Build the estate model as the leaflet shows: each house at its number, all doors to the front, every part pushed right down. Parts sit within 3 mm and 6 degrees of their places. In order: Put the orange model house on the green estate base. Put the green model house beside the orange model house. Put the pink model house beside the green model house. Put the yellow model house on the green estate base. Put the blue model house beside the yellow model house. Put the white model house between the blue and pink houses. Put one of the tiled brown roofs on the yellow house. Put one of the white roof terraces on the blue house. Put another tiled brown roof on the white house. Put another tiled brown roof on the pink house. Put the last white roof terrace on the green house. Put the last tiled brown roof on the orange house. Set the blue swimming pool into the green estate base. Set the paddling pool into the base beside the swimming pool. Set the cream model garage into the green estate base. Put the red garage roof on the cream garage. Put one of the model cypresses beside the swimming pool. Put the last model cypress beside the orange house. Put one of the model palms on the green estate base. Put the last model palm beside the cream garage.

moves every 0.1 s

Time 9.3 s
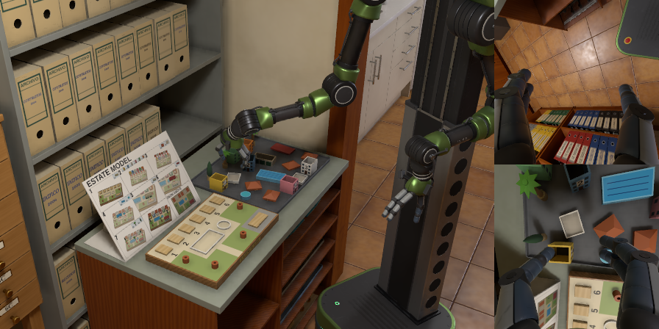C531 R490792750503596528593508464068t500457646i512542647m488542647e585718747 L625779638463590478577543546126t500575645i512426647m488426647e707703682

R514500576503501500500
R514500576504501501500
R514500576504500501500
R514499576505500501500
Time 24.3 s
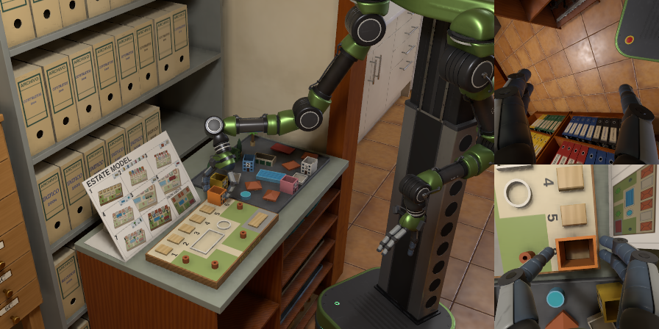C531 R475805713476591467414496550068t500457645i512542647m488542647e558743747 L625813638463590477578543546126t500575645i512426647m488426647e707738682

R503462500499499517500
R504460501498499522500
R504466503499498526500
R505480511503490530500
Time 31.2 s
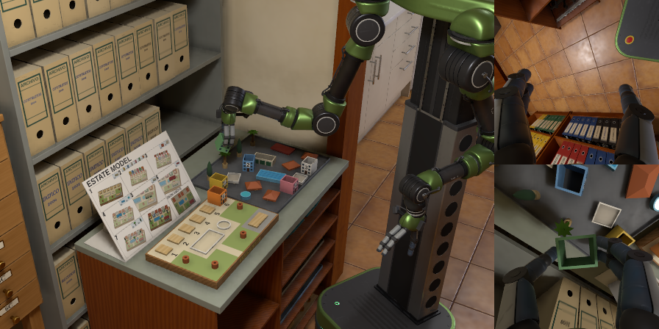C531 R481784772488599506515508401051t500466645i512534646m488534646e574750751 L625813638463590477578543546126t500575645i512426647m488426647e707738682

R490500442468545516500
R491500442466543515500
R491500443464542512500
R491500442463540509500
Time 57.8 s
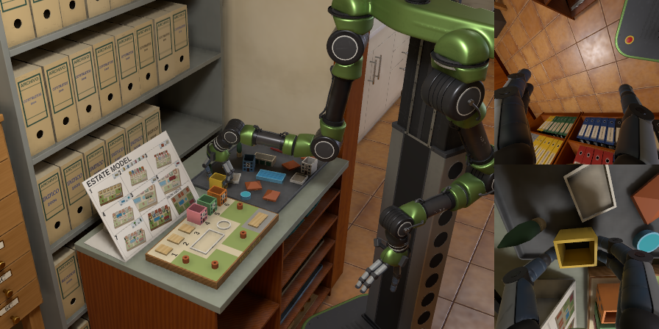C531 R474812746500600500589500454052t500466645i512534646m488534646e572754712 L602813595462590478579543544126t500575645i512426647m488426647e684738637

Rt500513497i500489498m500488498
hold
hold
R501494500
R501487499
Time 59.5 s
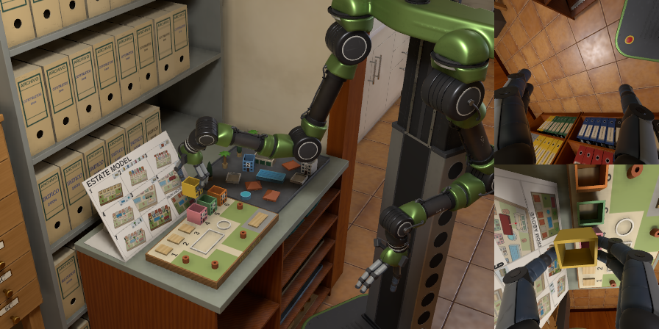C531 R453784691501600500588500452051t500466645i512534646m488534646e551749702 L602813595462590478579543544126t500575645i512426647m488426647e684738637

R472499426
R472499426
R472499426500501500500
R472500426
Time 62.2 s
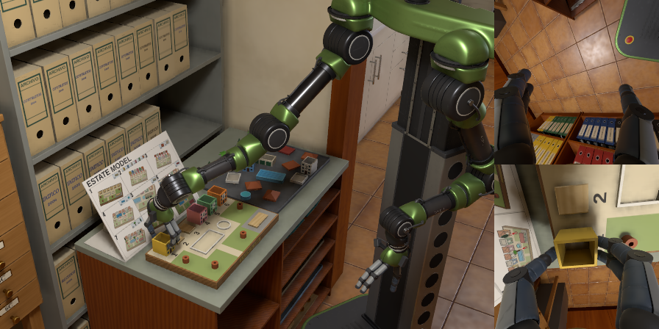C531 R434806642500600500587499451051t500466645i512534646m488534646e520722674 L602813595462590478579543544126t500575645i512426647m488426647e684737637

R501502501
R501501501
hold
hold
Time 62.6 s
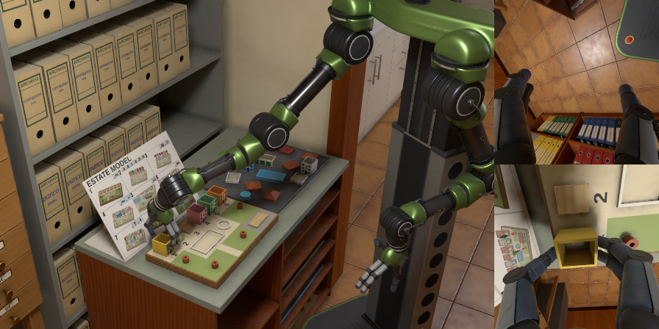C531 R434806642500600500587499451051t500466645i512534646m488534646e520722673 L602813595462590478579543544126t500575645i512426647m488426647e684737637

hold
Rt500506499i500494499m500494499
Rt500499500i500499500m500499500
Rt500499500i500502500m500501500
Rt500498500i500503500m500503500
Rt500497500i500504500m500504500
Rt500493500i500506500m500507500
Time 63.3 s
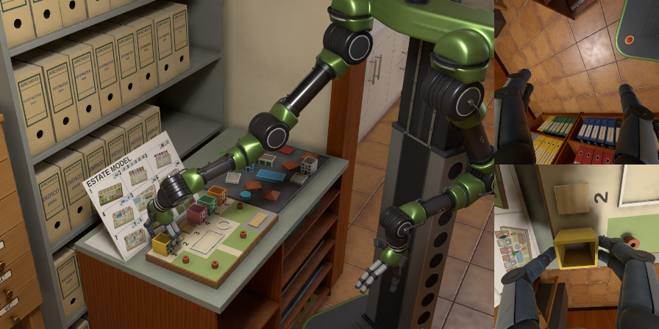C531 R433806642500600500587499451057t500464645i512537646m488537646e520722673 L602813594462590478579543544126t500575645i512426647m488426647e684737637

Rm500505500
hold
hold
hold
R501496501
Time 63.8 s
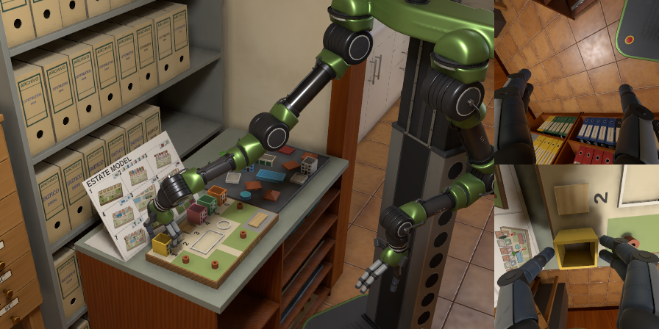C531 R434806642500600500587500451067t500457645i512542646m488542646e520722673 L602813595462590478579543544126t500575645i512426647m488426647e684737637

R501491501
R502480504500501500500
R505465509499503500500
R512458522500506500500
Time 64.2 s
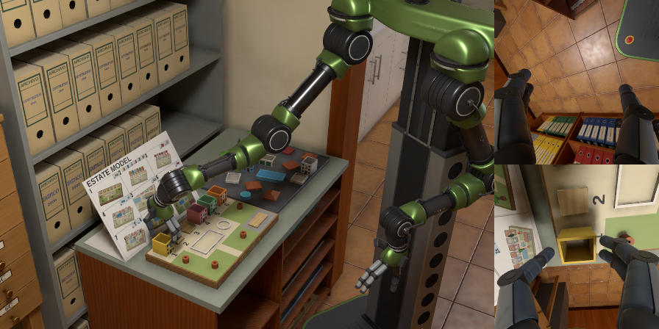C531 R434803642500600500587500450067t500457645i512542646m488542646e522725675 L602813594462590478579543544126t500575645i512426647m488426647e684737637

R522461541500510500500
R531472557500513500500
R536484569500516500500
R539494573500517500500
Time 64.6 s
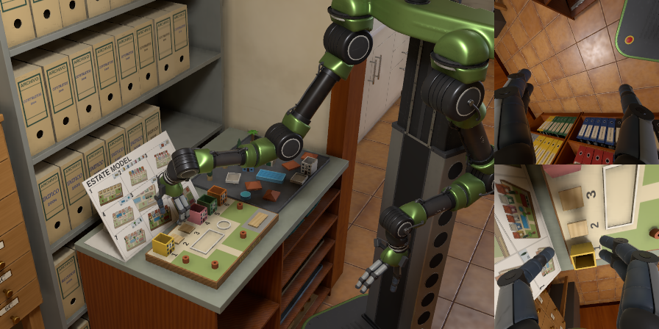C531 R442790659499600499579500439067t500457645i512542646m488542646e534738686 L602813595462590479579543544126t500575645i512426647m488426647e684737637

R539498575500518499500
R539500575501518499500
R539500575501518499500
R539500574501518499500
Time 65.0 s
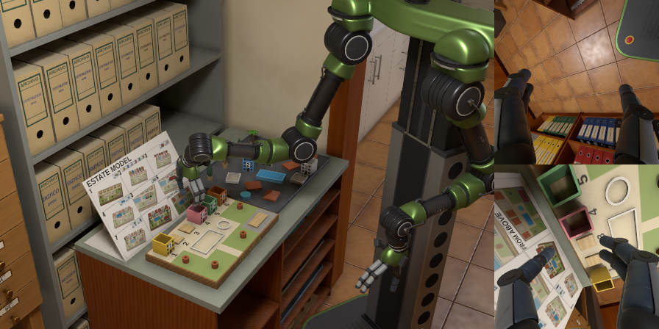C531 R455790684499600499564500424067t500457645i512542646m488542646e547747698 L602813595462590478579543544126t500575645i512426647m488426647e684737637

R539500574501518499500
R539500574501518500500
R539500575501518500500
R539500575501518500500
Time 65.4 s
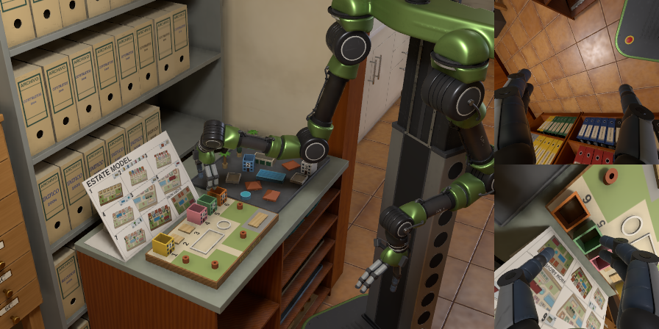C531 R467790710499600499547500412067t500457645i512542646m488542646e559752706 L602813595462590478579543544126t500575645i512426647m488426647e684738637

R539500574501518499500
R539500574501518499500
R539500574501518499500
R539500574501518500500
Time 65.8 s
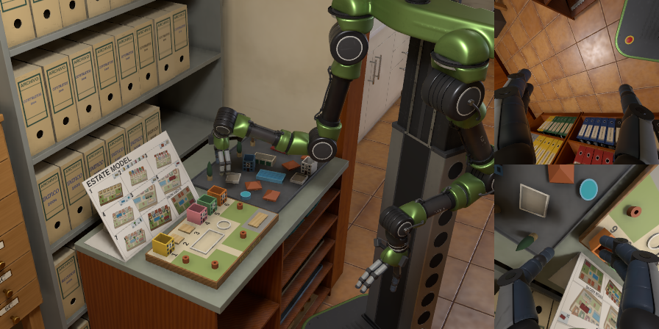C531 R478790732500600499530499405067t500457645i512542646m488542646e568753710 L602813595462590478579543544126t500575645i512426647m488426647e684738637

R538499574501518500500
R538500573501518500500
R538499574501518500500
R538500572501518500500
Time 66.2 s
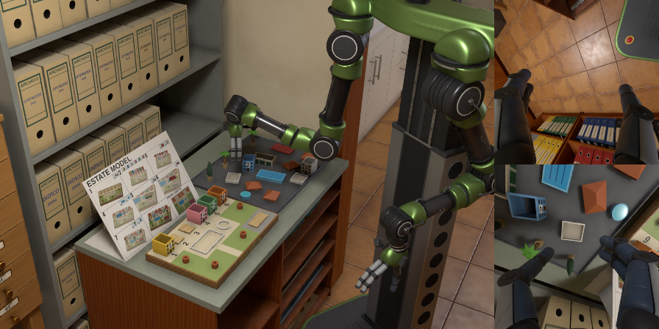C531 R492790760499600499507499400067t500457645i512542646m488542646e572754712 L602813595462590478579543544126t500575645i512426647m488426647e684738637

R536500570501517500500
R531502559501514499500
R522507543501510499500
R513517525501506499500
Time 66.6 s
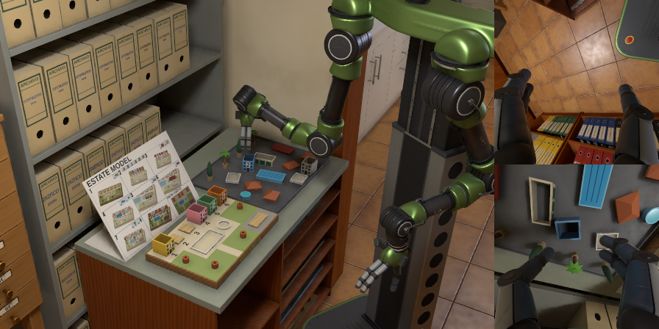C531 R503791781499600499489499401067t500457645i512542646m488542646e571753716 L602813595462590478579543544126t500575645i512426647m488426647e684738637

R506531512
R502535504501501500500
R501531500
R500519499
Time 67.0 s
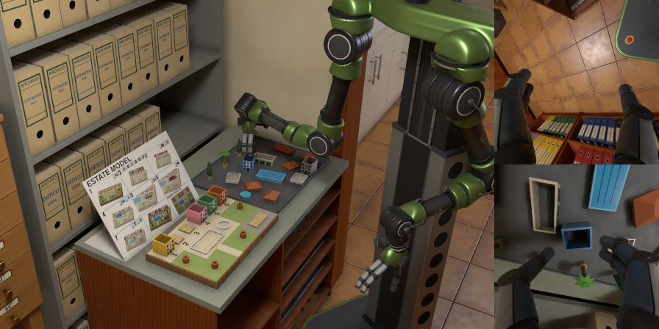C531 R504801784500600500487500401067t500457645i512542646m488542646e571754716 L602813595462590478579543544126t500575645i512426647m488426647e684738637

hold
R500503500
hold
hold
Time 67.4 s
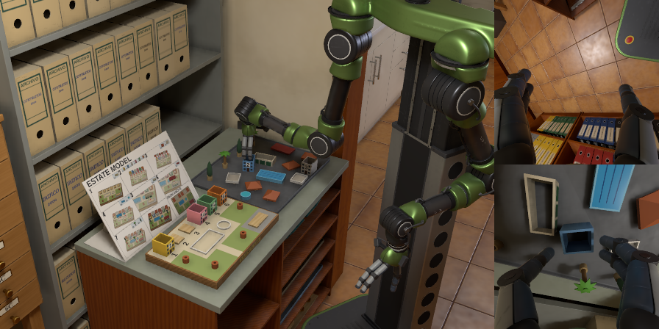C531 R504804784500600500487500401067t500457645i512542646m488542646e572754716 L602813595462590478579543544126t500575645i512426647m488426647e684738637

hold
R501499499
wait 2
R501500499
R502506499
R502517499
R501524499
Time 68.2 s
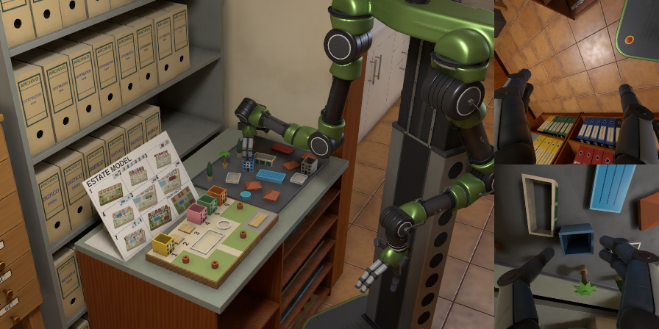C531 R504806784500600500487500401067t500457645i512542646m488542646e572754716 L602813595462590478579543544126t500575645i512426647m488426647e684738637

R500523499
R500517499
hold
hold
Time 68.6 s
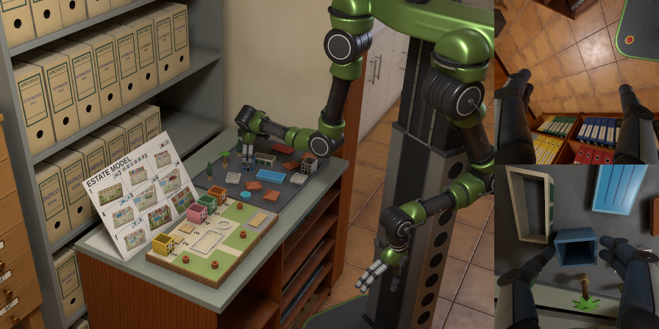C531 R504812784500600500487500401067t500457645i512542646m488542646e572754716 L602813595462590478579543544126t500575645i512426647m488426647e684738637

hold
hold
Rt500509500i500492500m500492500
Rt500502500i500499500m500499500
Rt500506500i500495500m500495500
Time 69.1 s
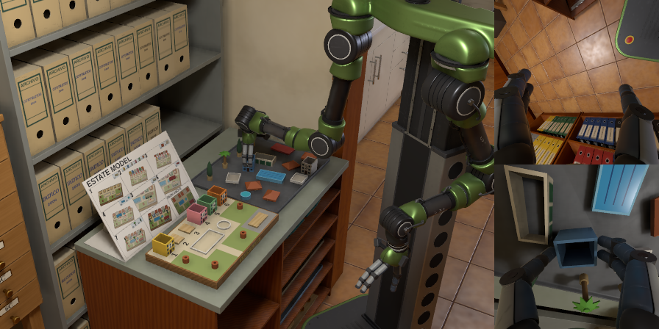C531 R504812784500600500487500401059t500462645i512538646m488538646e572754716 L602813595462590478579543544126t500575645i512426647m488426647e684738637

Rt500505500i500495500m500495500
Ri500495500
Rt500504500i500495500m500495500
Rt500502500i500498500m500498500
Rt500508499i500495499m500495499
R501500500t500513498i500491499m500491499
Rt500514497i500490498m500490498
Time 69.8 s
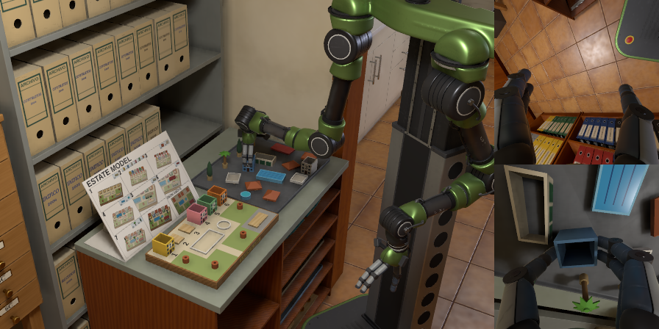C531 R504812784500600500487500401051t500466645i512535646m488535646e572754716 L602813595462590478579543544126t500575645i512426647m488426647e684738637

Ri500489498m500489498
Rt500513497
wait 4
R500500499
hold
hold
R500495499
R498488496500499500500
R492472485500496500500
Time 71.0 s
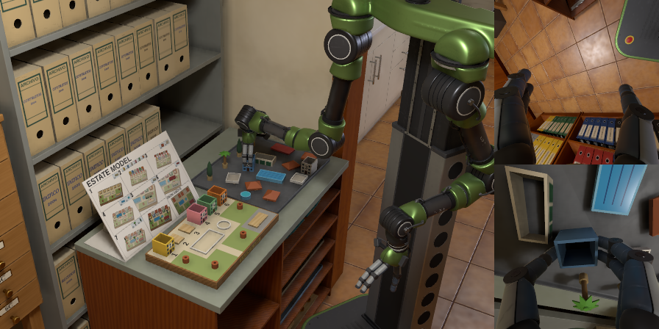C531 R504811783500600500487500401051t500467645i512535646m488535646e572754716 L602813595462590478579543544126t500575645i512426647m488426647e684738637

R485457471500492500500
R477446454500488500500
R471444441500485500500
R468455433500482500500
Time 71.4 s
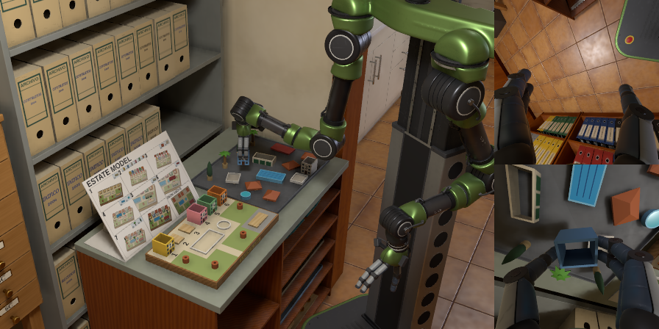C531 R497795770500600501499501400051t500467645i512535646m488535646e573754713 L602813595462590478579543544126t500575645i512426647m488426647e684738637

R467470430499481500500
R466485430499481499500
R466493430499481499500
R465498430499481500500
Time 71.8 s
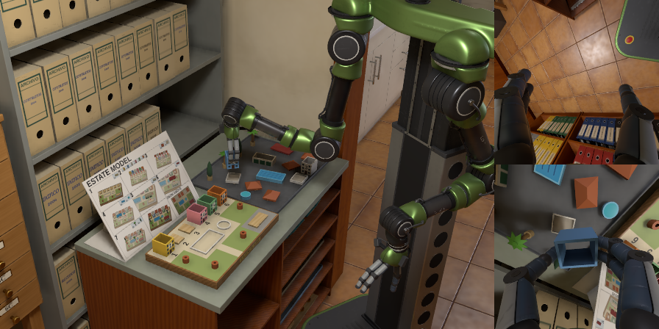C531 R486788747500600501521501402051t500467645i512535646m488535646e571754711 L602813595462590478579543544126t500575645i512426647m488426647e684738637

R465499430499481500500
R465500430499482501500
R466500430499482500500
R465499430499481501500
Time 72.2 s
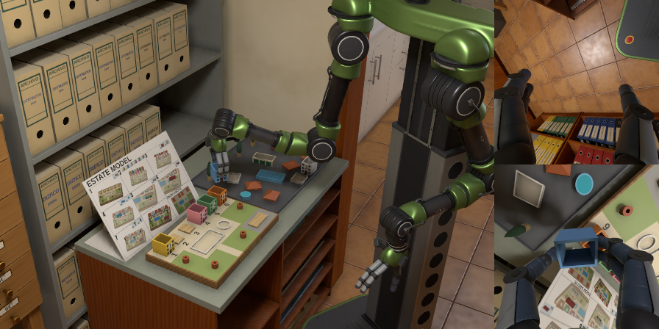C531 R475788723500600501541501409051t500467645i512535646m488535646e565753708 L602813595462590478579543544126t500575645i512426647m488426647e684738637

R465499430499481500500
R466499430499481500500
R466500430499481500500
R466499430499481501500
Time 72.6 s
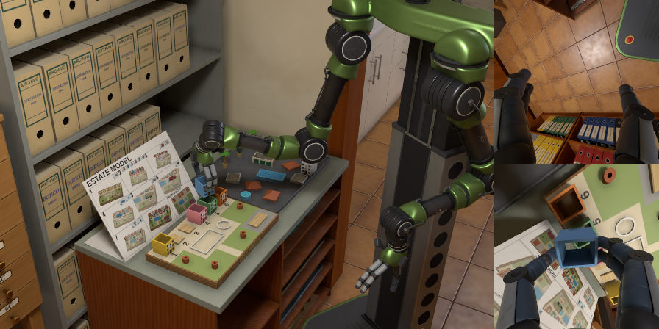C531 R463788699501600501561500421051t500467645i512535646m488535646e555750703 L602813595462590478579543544126t500575645i512426647m488426647e684738637

R466499430499481501500
R466499430499482501500
R466500431499482500500
R467504433499482500500
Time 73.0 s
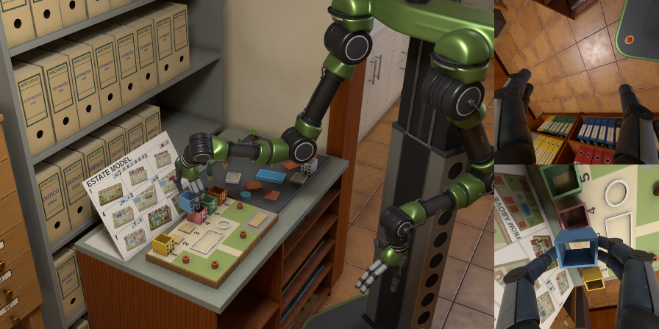C531 R451788675501600501576500436051t500467645i512535646m488535646e544745694 L602813595462590478579543544126t500575645i512426647m488426647e684738637

R470510438499483501500
R477523453499487501500
R486534469499491501500
R493534486
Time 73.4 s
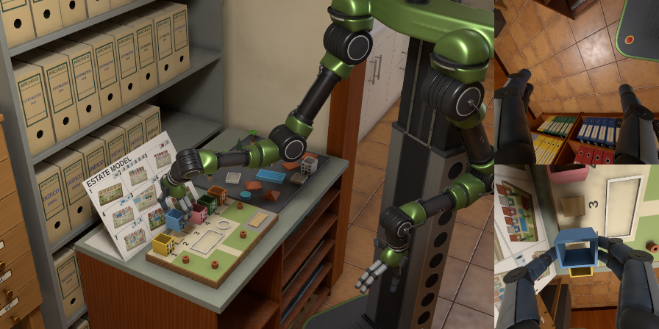C531 R442795657501600501586500449051t500467645i512535646m488535646e535739686 L602813594462590478579543544126t500575645i512426647m488426647e684737637

R498526495
R500515500
R501508501
R501504501
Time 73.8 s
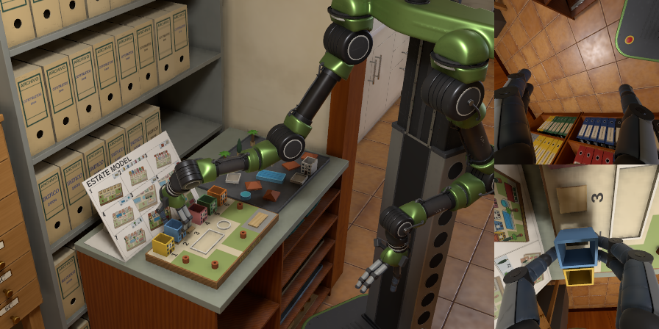C531 R442802656500600500587500451051t500467645i512535646m488535646e534738685 L602813595462590478579543544126t500575645i512426647m488426647e684737637

R501502501
hold
hold
hold
hold
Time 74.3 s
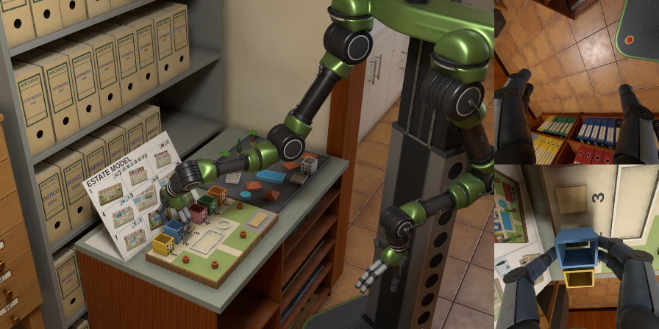C531 R442802656500600500587500451051t500467645i512535646m488535646e534738685 L602813595462590478579543544126t500575645i512426647m488426647e684737637

hold
hold
hold
R501499501
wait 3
R500500501
R500502501
R500503501
R500505500
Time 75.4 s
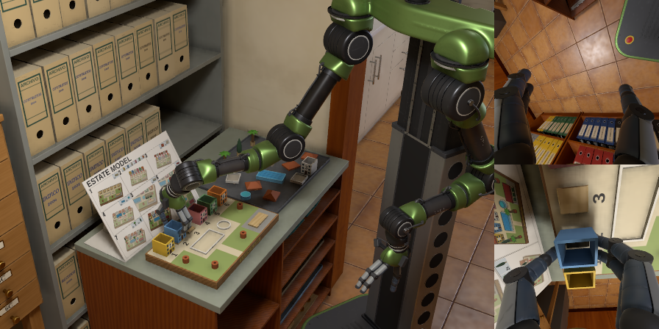C531 R442803656500600500587500451051t500467645i512535646m488535646e534738685 L602813595462590478579543544126t500575645i512426647m488426647e684737637

R500505500
R501506500
R501506500
R501505501
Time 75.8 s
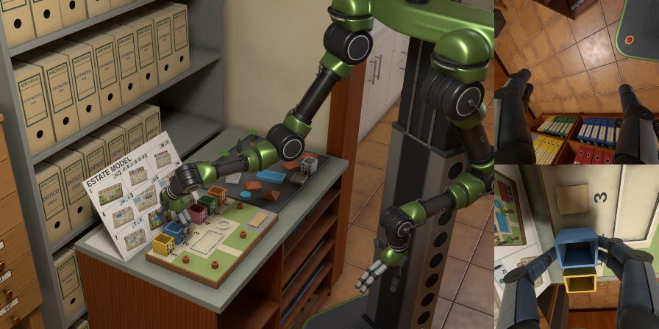C531 R442805656500600500587500451051t500467645i512535646m488535646e534738685 L602813595462590478579543544126t500575645i512426647m488426647e684737637

hold
R501501501
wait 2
R501501500t500506499i500494499m500494499
Rt500499500i500499500m500499500
Rt500499500i500501500m500501500
Rt500498500i500503500m500503500
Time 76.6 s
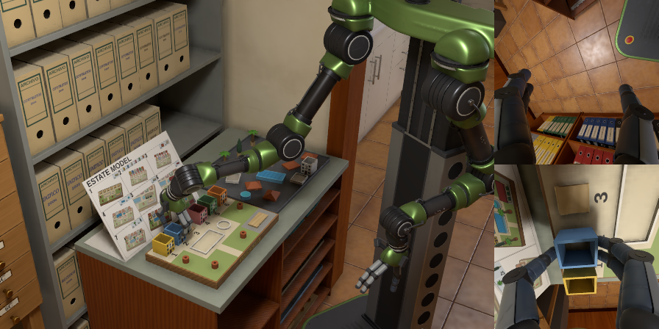C531 R442806656500600500587500451054t500465645i512536646m488536646e534738685 L602813595462590478579543544126t500575645i512426647m488426647e684737637

Rt500497500i500504500m500504500
Rt500492500i500507500m500507500
Ri500505500m500505500
Ri500503500m500503500
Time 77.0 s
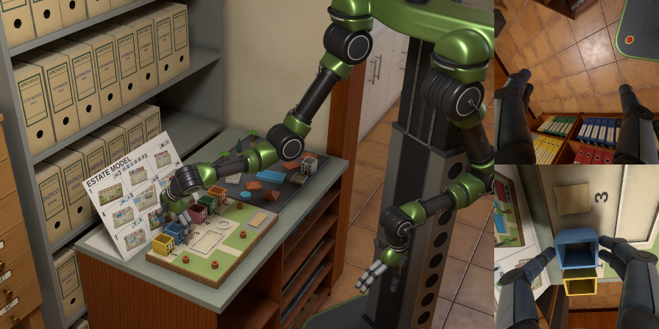C531 R442806656500600500587500451066t500459645i512541646m488541646e534738685 L602813595462590478579543544126t500575645i512426647m488426647e684737637

hold
hold
R500496501
R501490501
R501482501
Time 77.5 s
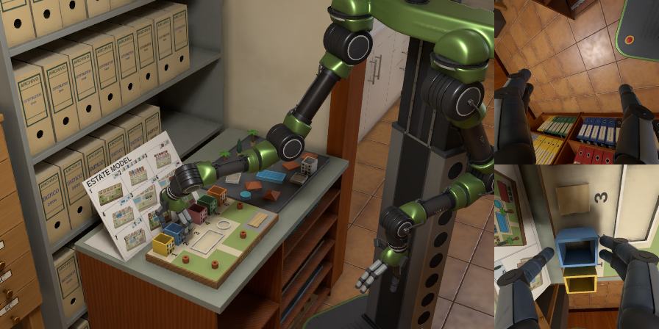C531 R442805656500600500587500451068t500457645i512542646m488542646e534738685 L602813595462590478579543544126t500575645i512426647m488426647e684737637

R502475501
R507476509500503500500
R515483521500507500500
R526492537500512500500
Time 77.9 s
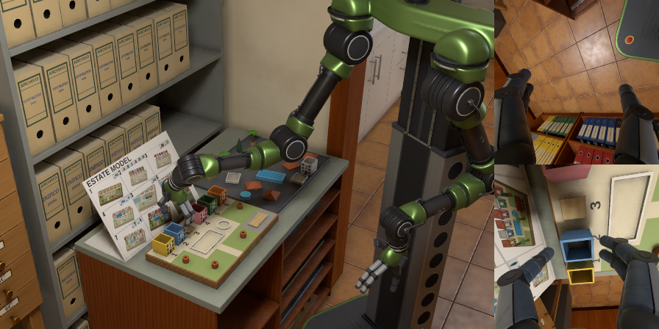C531 R444798660500600500585500447068t500457645i512542646m488542646e537740687 L602813594462590478579543544126t500575645i512426647m488426647e684737637

R536497552500516500500
R544499561500519500500
R548500565500521500500
R550500565500521500500
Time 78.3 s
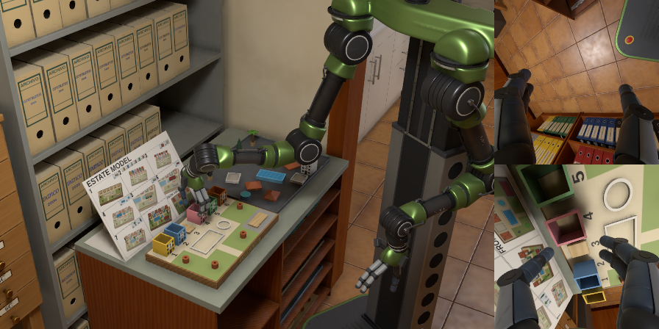C531 R458797680499600499571500429068t500457645i512542646m488542646e550748697 L602813595462590478579543544126t500575645i512426647m488426647e684737637

R551500564501521499500
R552500562501521499500
R553500561501521499500
R554500561500521499500
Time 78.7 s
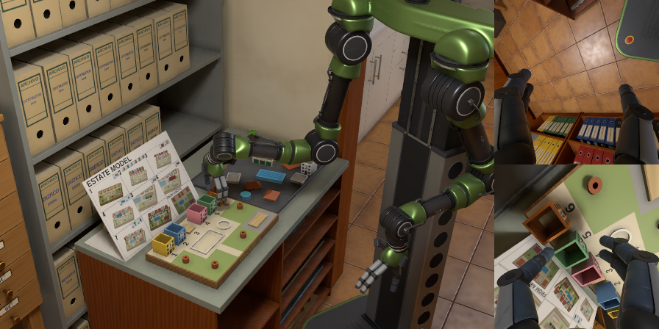C531 R475797702499600500551500414068t500457645i512542646m488542646e566753705 L602813595462590478579543544126t500575645i512426647m488426647e684738637

R555499560500521499500
R557500559501522499500
R557500557501522500500
R558500556501521500500
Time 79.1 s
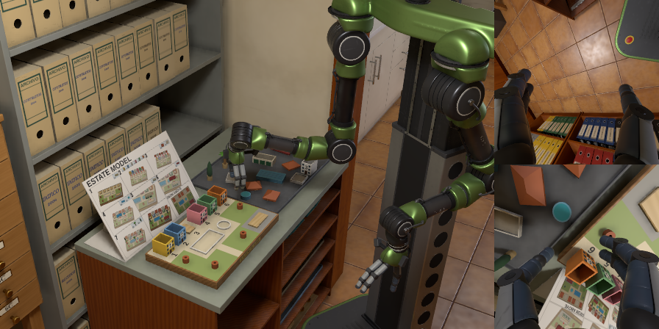C531 R494797722499600499528500404068t500457645i512542646m488542646e583754709 L602813595462590478579543544126t500575645i512426647m488426647e684738637

R559500555501521500500
R560500554501521499500
R561500553501521499500
R561500552501521499500
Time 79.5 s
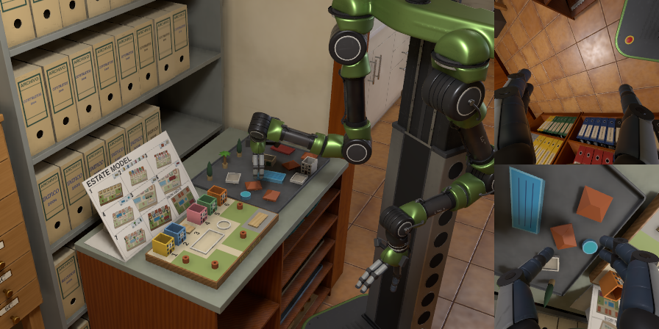C531 R514797741499600499504499400068t500457645i512542646m488542646e597753706 L602813595462590478579543544126t500575645i512426647m488426647e684738637

R562500551501521499500
R563500550501521499500
R565501550501521499500
R566501549501521499500
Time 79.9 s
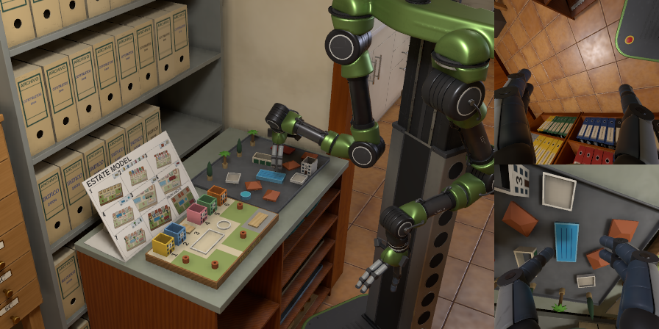C531 R536797758499600499479499402068t500457645i512542646m488542646e604751696 L602813595462590478579543544126t500575645i512426647m488426647e684738637

R567500547501521499500
R566500545501521499500
R565500543501520499500
R556501536501517499500
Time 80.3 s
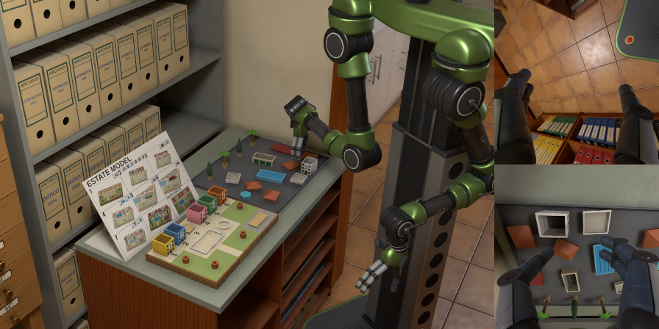C531 R558797773499600499456499410068t500457645i512542646m488542646e598750686 L602813595462590478579543544126t500575645i512426647m488426647e684738637

R541501526501512499500
R524504516501507499500
R511509508
R504515503
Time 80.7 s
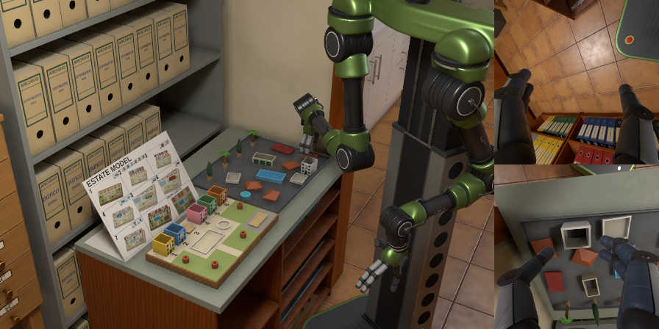C531 R566799778499600500449499414068t500457645i512542646m488542646e592751685 L602813595462590478579543544126t500575645i512426647m488426647e684738637

R501518501
R500515500
R500509500
hold
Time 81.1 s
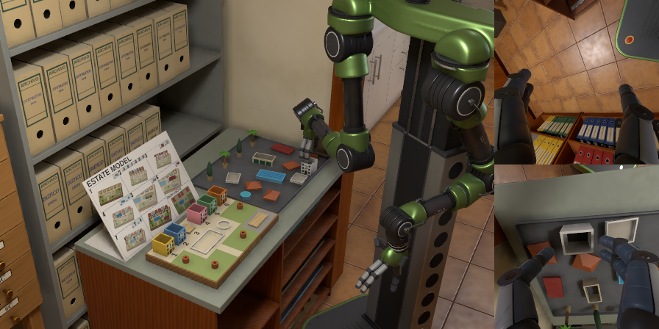C531 R566804779500600500449500414068t500457645i512542646m488542646e592751685 L602813595462590478579543544126t500575645i512426647m488426647e684738637

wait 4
R499500500
hold
R499501500
hold
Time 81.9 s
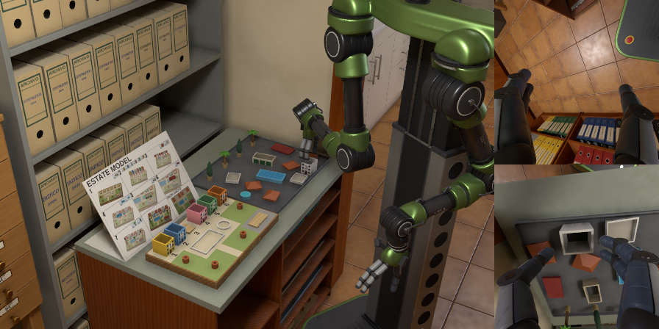C531 R566804779500600500449500414068t500457645i512542646m488542646e592751685 L602813595462590478579543544126t500575645i512426647m488426647e684738637

hold
hold
R500500499500501500500
R501502498
R501510498
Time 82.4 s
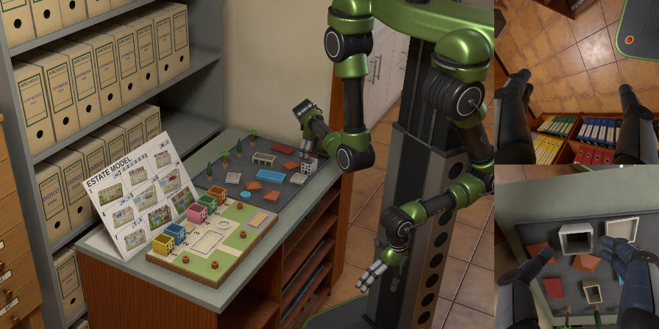C531 R566804778500600500448500415068t500457645i512542646m488542646e593751685 L602813595462590478579543544126t500575645i512426647m488426647e684738637

R501520499
R500523500
R500521500
R500513500
